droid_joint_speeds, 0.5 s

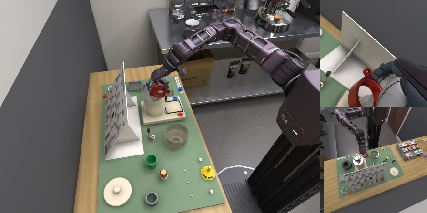R joints 120 66 -121 101 76 -56 45, 539 -320 1072, -1 1 -100, 100 -8 -1, 58, tips 13 5 104, 20 75 105, 5 76 105, -9 36 47, -18 35 43. Torso joints 701. Base. Camera 635 340 1665, -10 -68 -73, -99 17 -2

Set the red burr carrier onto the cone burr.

[0.08, -0.05, -0.05, -0.25, -0.12, -0.29, 0.46, 0.47, 0.000, 0.000, 0.000, 0.000, 0.000, 0.000, 0.000, 0.000, 0.000, 0.000, 0.000, 0.000, 0.000, 0.000, 0.000, 0.000, 0.000, 0.000, 0.000]
